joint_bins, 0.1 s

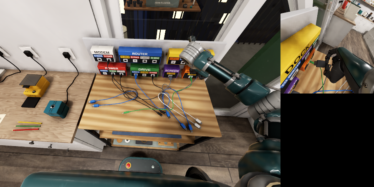R joints 61 46 -67 96 35 -110 135, 584 -293 171, 26 0 -97, -4 -100 -2, 0, tips 17 38 107, 23 52 108, 7 45 62, -10 43 56, -22 42 50. Torso joints 758. Base. Head 3 57. Camera 123 -1 666, 54 3 -84, 5 -100 0

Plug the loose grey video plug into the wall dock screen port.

128 124 131 122 129 126 133 1 128 128 128 128 128 128 128 128 128 128 128 128 128 128 128 128 128 128 128 128 128
